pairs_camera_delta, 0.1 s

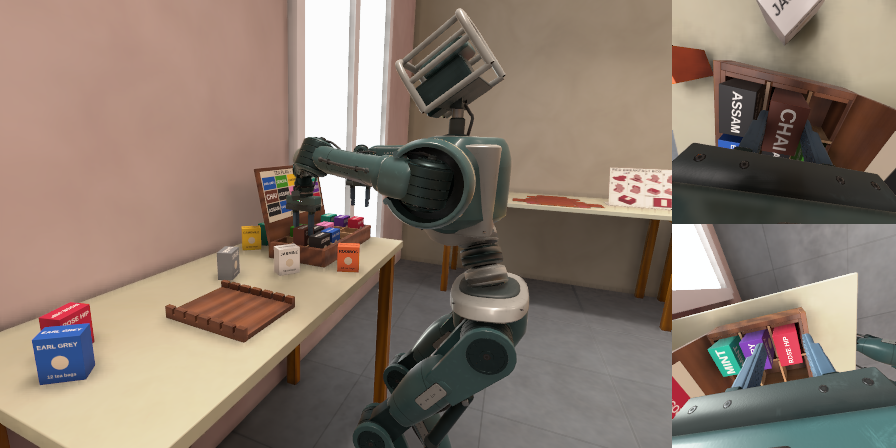R 99 -86 1548, -2 97 23, 90 11 -42, 51. L -110 24 1270, -2 98 22, -90 -11 42, 43. Base. Camera 405, 2 -98 -22

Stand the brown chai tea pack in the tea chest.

R: position x=+0 y=+0 z=+0 | L: position x=+0 y=+15 z=+3 rotation rx=+0.0 ry=+0.0 rz=+0.1 grip=-1 | base forward=+0 left=+0 turn_left=+0.0
